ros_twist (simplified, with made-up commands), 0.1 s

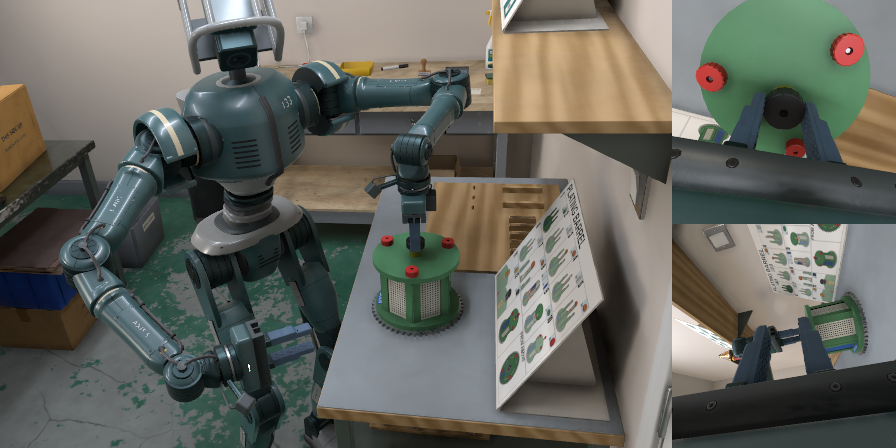R 565 -239 185, 27 96 -1, -1 -1 -100, 30. L 461 123 177, 1 0 -100, -72 70 0, 37. Base. Camera 1310 -680 905, -71 50 -50, 62 78 -8

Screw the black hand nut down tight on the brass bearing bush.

right_twist: {linear: {x: 0.000, y: 0.000, z: 0.000}, angular: {x: 0.00, y: 0.00, z: 0.00}}
right_gripper: {position: 0.030}
left_twist: {linear: {x: 0.000, y: 0.000, z: 0.000}, angular: {x: 0.00, y: 0.00, z: -2.03}}
left_gripper: {position: 0.000}
cmd_vel: {linear: {x: 0.000, y: 0.000}, angular: {z: 0.00}}
